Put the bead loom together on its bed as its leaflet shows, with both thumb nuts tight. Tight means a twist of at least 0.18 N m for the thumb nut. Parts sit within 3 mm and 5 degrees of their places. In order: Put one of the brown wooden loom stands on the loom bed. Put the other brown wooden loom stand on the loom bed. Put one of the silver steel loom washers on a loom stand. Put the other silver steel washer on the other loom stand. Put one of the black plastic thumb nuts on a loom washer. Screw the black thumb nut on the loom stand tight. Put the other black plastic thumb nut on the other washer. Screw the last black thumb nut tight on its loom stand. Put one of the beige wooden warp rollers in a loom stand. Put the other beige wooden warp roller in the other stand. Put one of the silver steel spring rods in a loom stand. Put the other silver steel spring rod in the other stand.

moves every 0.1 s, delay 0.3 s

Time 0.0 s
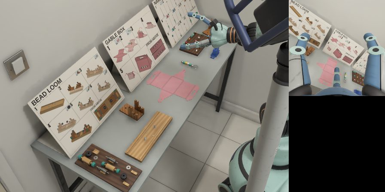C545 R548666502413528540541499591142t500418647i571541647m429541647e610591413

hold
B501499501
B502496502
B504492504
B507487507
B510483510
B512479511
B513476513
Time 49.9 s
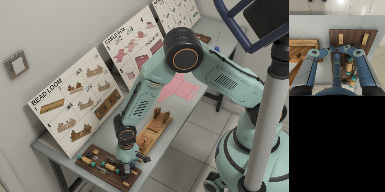C545 R486763413500600500413500451012t500485647i512507646m488507646e530626422

Rt500505500i498499500m501500500
Rt500503498i496498497m504498497
R500501500i495497496m505497496
hold
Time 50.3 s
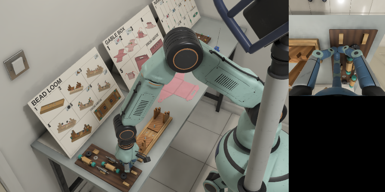C545 R485762413500600500413500451003t500493647i509505647m491505647e530626423

Ri495497497
hold
hold
hold
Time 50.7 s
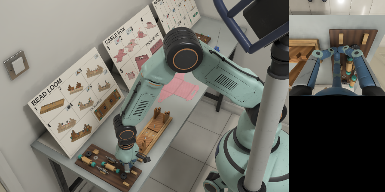C545 R485763413500600500413500451003t500492647i509505646m491505646e530626422

hold
hold
R500494500
R500487500
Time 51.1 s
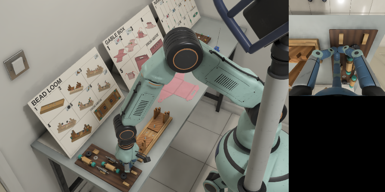C545 R486763413500600500413500451003t500492647i509505646m491505646e530626423

R500478501
R501470502500499500500
R503461506500496500500
R506457512500493499500
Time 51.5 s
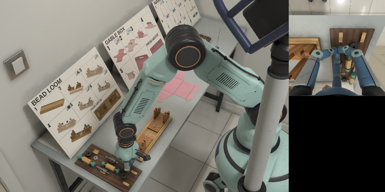C545 R486759413500600500413500451003t500492647i509505646m491505646e531624423

R511460522500489499500
R516466530500486500500
R519479538500484500500
R521493543500483499500
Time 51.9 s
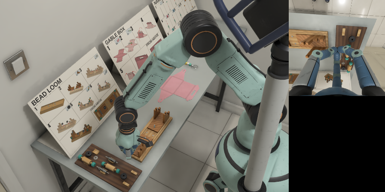C545 R488742417500600500417500444003t500492647i509505646m491505646e541614425

R521506544500483499500
R520516540501484499500
R517528531501486499500
R511535520500489500500
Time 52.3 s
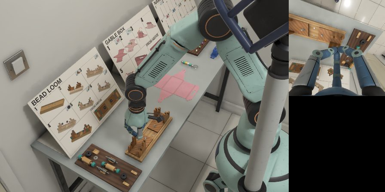C545 R496735434499600499433499426003t500492647i509505646m491505646e552606433

R506533511
R502524504501498500500
R501512501
hold
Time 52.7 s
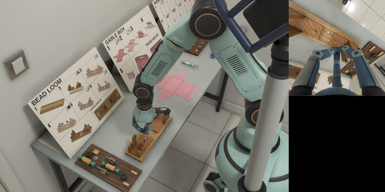C545 R502747447500600499448499415003t500492647i509505646m491505646e548610440

R500500500
hold
hold
hold
hold
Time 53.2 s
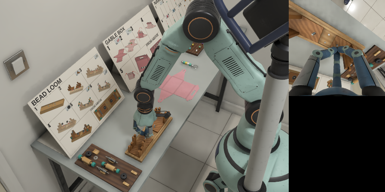C545 R502752447500600500449500414003t500492647i509505646m491505646e544614441

R500505499
R500509499
R500508500
R500506500
R500505500
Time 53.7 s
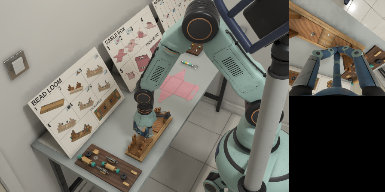C545 R503753447500600500449500414003t500492647i509505646m491505646e543614441

R500505500
hold
R500501500
hold
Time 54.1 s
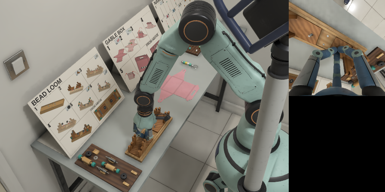C545 R502756447500600500449500414003t500492647i509505646m491505646e541616441

hold
R500503500
R500505500
R500506500
R500506500
hold
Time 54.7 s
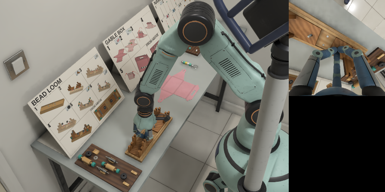C545 R502757447500600500449500414003t500492647i509505646m491505646e541617442

R500502499
hold
hold
R500501500t500502499i498499499m503499499
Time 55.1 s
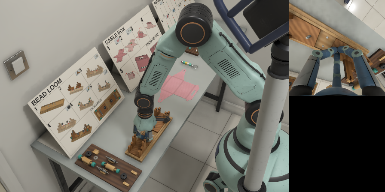C545 R502759447500600500449500414003t500492647i509505646m491505646e539618442

Rt500501500i500500501m501500500
Rt500498500i502501500m498501500
Rt500496500i504502500m496502500
Rt500496500
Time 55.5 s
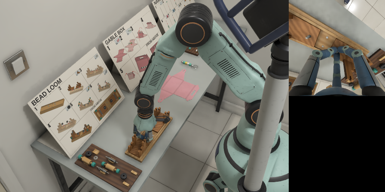C545 R502759447500600500449500414004t500492647i509505646m491505646e539618442

Ri502501500m498501500
Rt500498500
Rt500498500
hold
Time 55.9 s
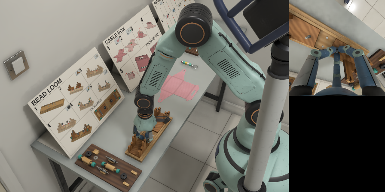C545 R502759447500600500449500414008t500489647i511506646m489506646e539618442

hold
Rt500501500
Rt500501500
hold
R500494500t500503498i496498498m504498498
R500483500t500509496i489494494m511494494
R497473499500505500500t500514493i482490489m518490489
R492466497500515500500t500498502i501501502m499501502
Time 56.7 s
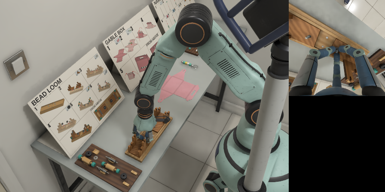C545 R502759447500600500449500414011t500487646i512507646m488507646e539618442

R487466494500525500500t500500501i499499500m501499500
R482472492500532500500t500496502i504503503m495503503
R479481492500536500500i503502502m497502502
R478488491500537500500
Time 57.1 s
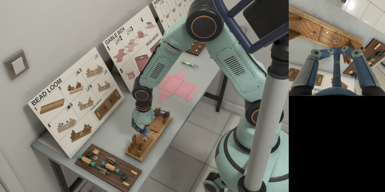C545 R500746446500600500436500423001t500491645i507504644m493504644e546612440

R477492491500538500500
R477494491500538500500
R477496490500538500500
R476498490500538500500
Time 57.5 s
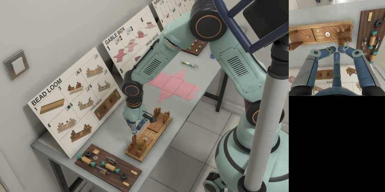C545 R491738442500600500406500467007t500489646i510506647m490506647e548610437

R476499490500538501500
R476500490501537501500
R476500490501537500500
R477501490500537500500
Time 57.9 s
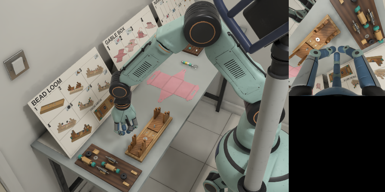C545 R481737438500600500403500524008t500489646i510506647m490506647e543613435

R477502491500538501500
R476502491500538501500
R477504490500538501500
R477506490501538501500
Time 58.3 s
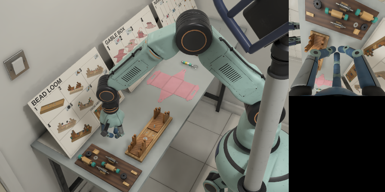C545 R471737433500600500431500572008t500489646i510506647m490506647e538618433

R478508491501537501500
R478511491500537501500
R479517491500537501500
R480525491500536501500
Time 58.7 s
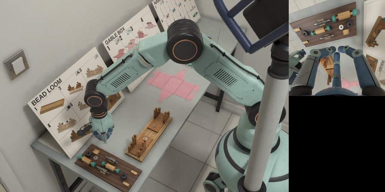C545 R462738430500600500474500597008t500489646i510506647m490506647e531625431

R485528493500529500500
R492526497500515500500
R498518499500505501500
R500508500
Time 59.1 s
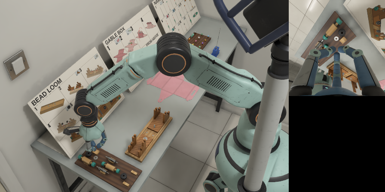C545 R452747425500600500535500594008t500489646i510506647m490506647e524634428

hold
hold
hold
hold
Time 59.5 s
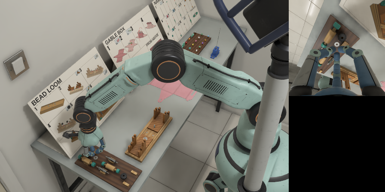C545 R450754424500600500543500590008t500489646i510506647m490506647e521640428

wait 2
R502503499500493500500t500497500i502501500m498501500
R504506498500487500500
R505508497500484500500
R505509497500483499500
R503510498500484500500
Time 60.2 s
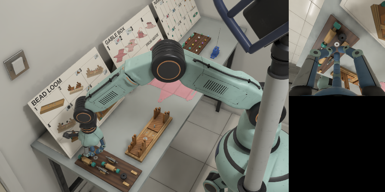C545 R451754424500600500539500592008t500488646i511506647m489506647e521640428

R501510499500488500500
R500509500500493500500
R500507500
R498504501
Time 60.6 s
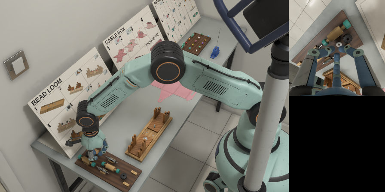C545 R453758423500600500515500599012t500486646i512507647m488507647e520641427

R496502502
R495501503
R496500503
R496500503
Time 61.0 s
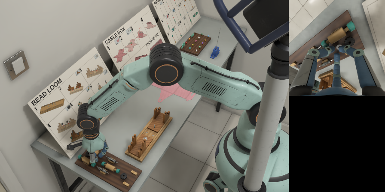C545 R453761423500600500509500600012t500486646i512507647m488507647e519643427

R496500503
R497501502
hold
R501501499
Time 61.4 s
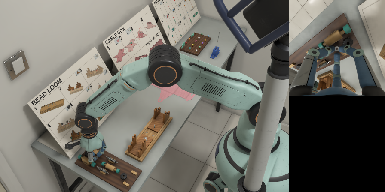C545 R450761425500600500509500600012t500486646i512507647m488507647e518645428

R502501498
R502501499
R502502499
hold
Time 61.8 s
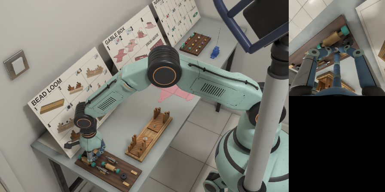C545 R450761425500600500509500600012t500486646i512507647m488507647e518646428

R501502500
R500502500
hold
hold
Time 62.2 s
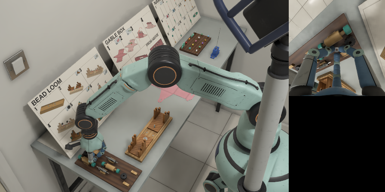C545 R450762425500600500509500600012t500486646i512507647m488507647e518645428

Rt500504500i496498500m504498500
R500500500
Rt500504500m505498500
Rt500504500i496497500m505497500
Rt500504500i496497500m505497500
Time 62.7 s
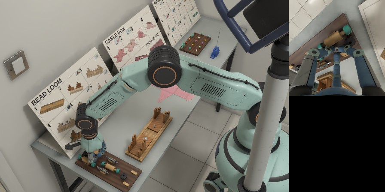C545 R450762425500600500509500600011t500486646i511507647m488507647e518646428

Rt500504500i500500499m501500499
Rt500502499i496498498m504498498
Rt500503498i494497496m507496496
hold
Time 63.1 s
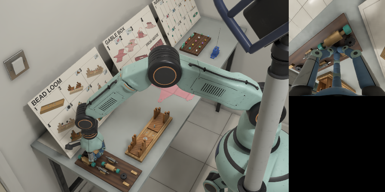C545 R451762425500600500509500600003t500491646i509505647m492505647e518645428

hold
hold
hold
R500495500
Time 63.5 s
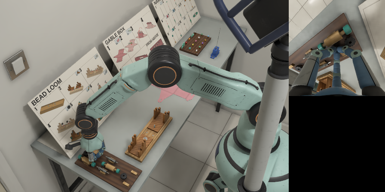C545 R451762425500600500509500600003t500491647i509504647m492504647e518645428

R500488500
R501479501500501500500
R505472503
R515467510500503500500
R526467516500506500500
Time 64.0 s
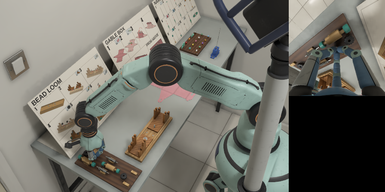C545 R451759425500600500509500600003t500491647i509504647m492504648e519644428

R534474521500508499500
R539483525500508499500
R542490527500508499500
R544494527500509499500
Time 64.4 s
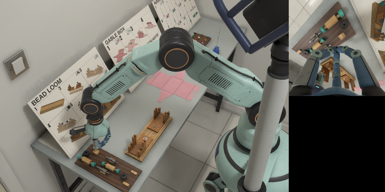C545 R459745430499600500516500599003t500491647i509504647m492504648e526631430

R543497527500509499500
R543499527500508500500
R543501527500508500500
R543502527501509499500
